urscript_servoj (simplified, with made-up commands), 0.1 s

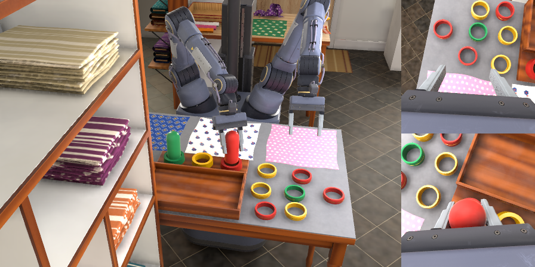R joints -36 42 0 89 -36 36 33, 537 86 96, 46 21 -86, 43 -90 1, 48. L joints 12 2 5 110 -28 37 10, 470 322 151, 50 4 -87, 9 -100 0, 84. Torso joints 399. Base. Camera 1716 233 940, -82 -18 -55, -20 98 -2
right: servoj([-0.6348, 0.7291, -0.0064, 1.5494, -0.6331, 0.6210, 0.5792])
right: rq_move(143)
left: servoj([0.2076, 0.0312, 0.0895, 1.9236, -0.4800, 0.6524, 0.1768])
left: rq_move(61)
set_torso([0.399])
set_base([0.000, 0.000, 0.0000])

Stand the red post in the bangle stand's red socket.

right: servoj([-0.6352, 0.7326, -0.0113, 1.5569, -0.6369, 0.6096, 0.5841])
right: rq_move(166)
set_base([0.000, 0.000, 0.0002])
